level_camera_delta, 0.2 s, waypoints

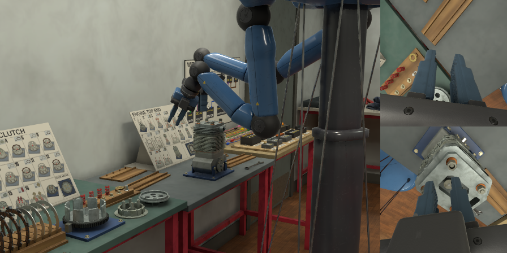R 52 269 2080, 0 100 -1, -36 1 93, 21. L -61 283 1835, -43 85 30, 90 42 9, 22. Base. Camera 1349, 0 17 99, 100 0 0

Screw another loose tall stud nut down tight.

R494504504501449501500 L500500500 B499500500
